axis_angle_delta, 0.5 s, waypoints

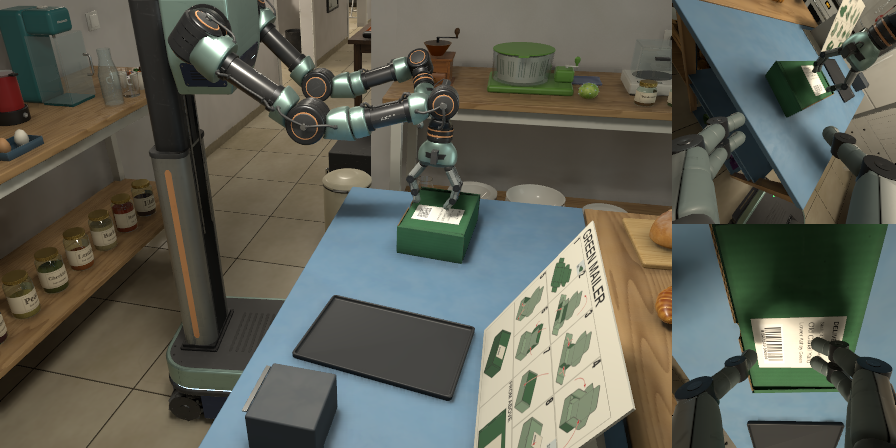R 633 -314 107, -6 -10 -99, 96 -26 -3, 58, tips 0 -38 145, 12 37 147, -12 37 146. L 639 -5 173, 15 -79 -59, -66 -52 54, 86, tips 0 52 145, 12 -50 147, -12 -52 147. Base. Camera 550 -1577 734, -11 87 -48, 99 11 -3

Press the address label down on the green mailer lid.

right position: 1.7 -0.4 -2.1; rotation: 0.43 0.83 -0.36 1.4; gripper: 5.9; thumb: 0.0 0.0 0.0; index: 0.0 0.0 0.0; middle: 0.0 0.0 0.0
left position: 0.0 0.0 0.0; rotation: -0.45 -0.31 -0.84 0.4; gripper: 8.6; thumb: 0.0 0.0 0.0; index: 0.0 0.0 0.0; middle: 0.0 0.0 0.0
base: 0.0 0.0 0.0
